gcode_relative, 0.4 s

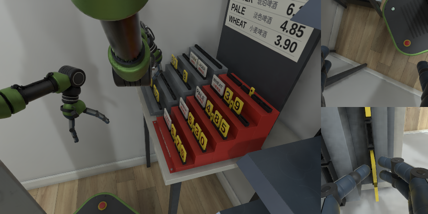R 597 105 76, -2 10 -99, -76 65 8, 12, tips 0 -15 145, 12 14 146, -12 14 146. L 241 165 -28, 14 -44 -89, -83 43 -35, 126, tips 0 75 145, 12 -74 147, -12 -74 147. Base. Camera -70 -391 549, 65 43 -62, 55 -83 1

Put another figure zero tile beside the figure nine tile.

T1 G91 G1 X0.9 Y0.3 Z-1.2 A0.0 B0.0 C0.0 S8.6
T1 M100 (thumb) 0.0 2.7 -0.2
T1 M100 (index) 0.0 -3.5 -0.2
T1 M100 (middle) 0.0 -2.7 0.4
